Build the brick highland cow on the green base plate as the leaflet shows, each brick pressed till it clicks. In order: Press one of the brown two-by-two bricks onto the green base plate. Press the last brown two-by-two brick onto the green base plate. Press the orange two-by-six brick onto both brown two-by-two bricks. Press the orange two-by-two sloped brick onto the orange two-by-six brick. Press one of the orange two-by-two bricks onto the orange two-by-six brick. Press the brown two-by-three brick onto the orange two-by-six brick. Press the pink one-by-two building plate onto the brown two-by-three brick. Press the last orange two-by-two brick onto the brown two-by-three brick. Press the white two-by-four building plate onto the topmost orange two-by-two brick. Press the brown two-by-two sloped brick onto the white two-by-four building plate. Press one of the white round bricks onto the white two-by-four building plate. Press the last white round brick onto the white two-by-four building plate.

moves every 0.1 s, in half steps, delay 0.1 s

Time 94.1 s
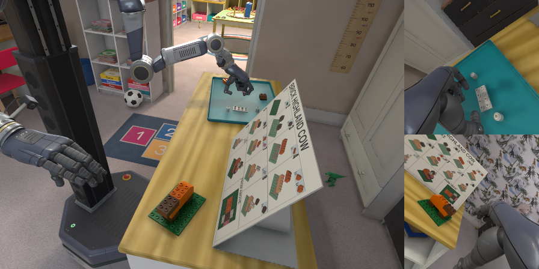C537 R441595333542590486589456486096t515488623i521606624m504606625r487607622l472604602e335514329 L548613476500600499400500505027t516482607i516423607m506457574r490460566l479461560e452589472

L540506603502490499500e548492521
L540504603501488497500
L542504602501488497500
L538508593502492499500
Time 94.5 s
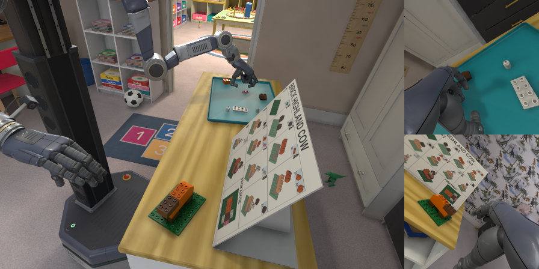C537 R441595333542590486589456486096t515488623i521606624m504606625r487607622l472604602e335514329 L557615499500600499400500496027t516482607i516423607m506457574r490460566l479461560e463586477

L532514580502492499500
L522522556
L511524535500496500500
L504516515
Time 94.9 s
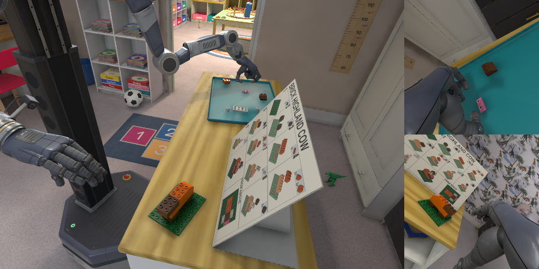C537 R441595333542590486589456486096t515488623i521606624m504606625r487607622l472604602e335514329 L564619514500600500400500492027t516482607i516423607m506457574r490460566l479461560e470583481

L500504504
hold
hold
hold
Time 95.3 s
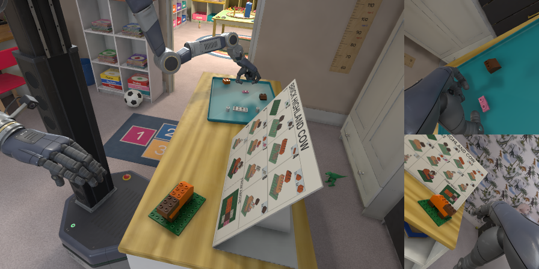C537 R441595333542590486589456486096t515488623i521606624m504606625r487607622l472604602e335514329 L564620516500600500400500491027t516482607i516423607m506457574r490460566l479461560e471583481

hold
hold
L499500498
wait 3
L496520500
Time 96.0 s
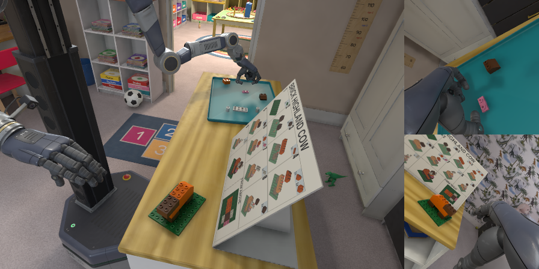C537 R441595333542590486589456486096t515488623i521606624m504606625r487607622l472604602e335514329 L564620515500600500400500491027t516482607i516423607m506457574r490460566l479461560e471583481

L495538498
L497542497
L497534499
L498528501
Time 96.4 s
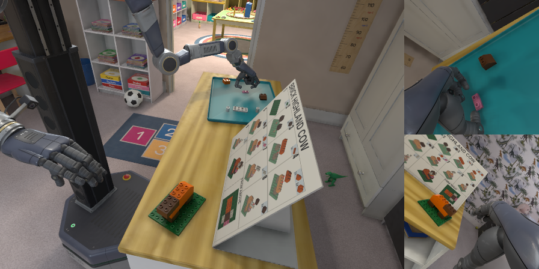C537 R441595333542590486589456486096t515488623i521606624m504606625r487607622l472604602e335514329 L564628515500600500400500491027t516482607i516423607m506457574r490460566l479461560e469584481

L498522501
L498512501
hold
hold
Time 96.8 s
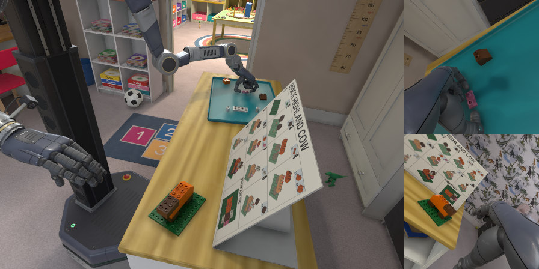C537 R441595333542590486589456486096t515488623i521606624m504606625r487607622l472604602e335514329 L564632515500600500400500491027t516482606i516423607m506457574r490460566l479461560e469584481

Li500500501
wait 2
L498500501t500496500i500504501
L498500501500500500500t500495500i500505500
hold
Lt501497500i501505500
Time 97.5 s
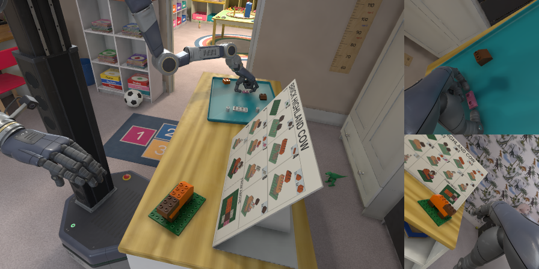C537 R441595333542590486589456486096t515488623i521606624m504606625r487607622l472604602e335514329 L564632515500600500400500491022t516479606i517427608m506457574r490460566l479461560e469584480

Li501505500
hold
L498500501t499504500i500505500
Lt500501500i499500500
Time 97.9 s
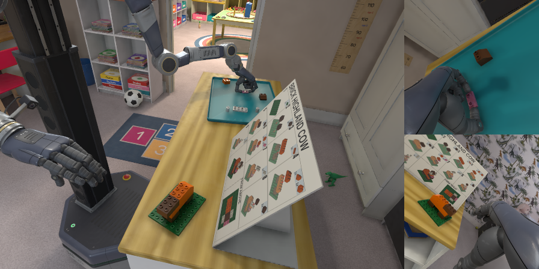C537 R441595333542590486589456486096t515488623i521606624m504606625r487607622l472604602e335514329 L564632515500600500400500491017t517477606i518432607m506457574r490460566l479461560e469584480

Lt500498499i500502499m500500499r500500499l500500499
Lt501493498i501504498m500500497r500500497l501500497
Lt501492498i501506498
Lm500500497r500500497
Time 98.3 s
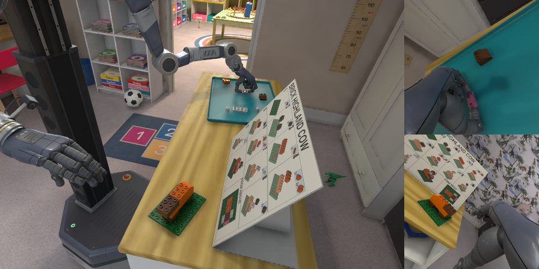C537 R441595333542590486589456486096t515488623i521606624m504606625r487607622l472604602e335514329 L564632515500600500400500491016t517476606i518434607m506457572r490460564l479461558e469584480

Lt500494499i501507498m500500497r500500497l501500497
Lm500500497
Lt500494498m500500497r500500497
L498498501i501508497m500500497r500500497l500500498
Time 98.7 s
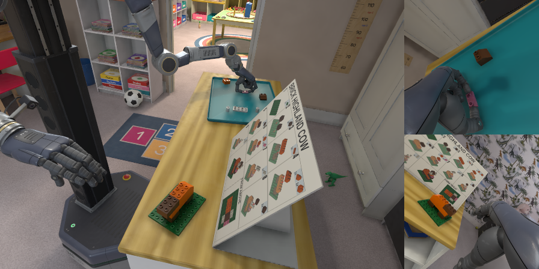C537 R441595333542590486589456486096t515488623i521606624m504606625r487607622l472604602e335514329 L564631515500600500400500491015t517475607i517433608m506457569r491460561l480461555e469584480

L498478501
L499454503m500500497r499499497l500499498
L499434503
L498426501
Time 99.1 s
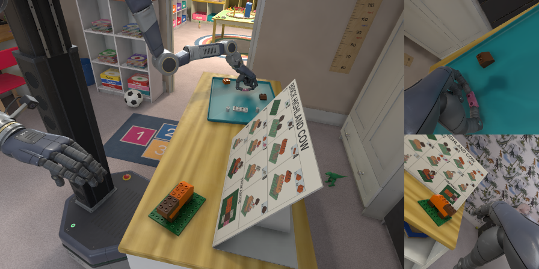C537 R441595333542590486589456486096t515488623i521606624m504606625r487607622l472604602e335514329 L564625515500600500400500491015t517475607i517433608m506457565r490460558l479460553e469583481

L498434501m500499498r500499499l500499499
L498452501
L500474500
L500490500m500499499r500499499l500499499
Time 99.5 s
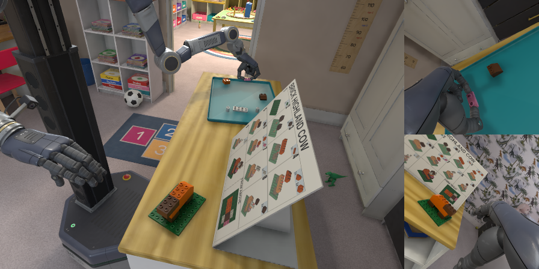C537 R441595333542590486589456486096t515488623i521606624m504606625r487607622l472604602e335514329 L564612515500600500400500491016t517475607i517433608m506456563r490459557l479459552e472582481

hold
hold
Lr499498499 B501496500
B505485500
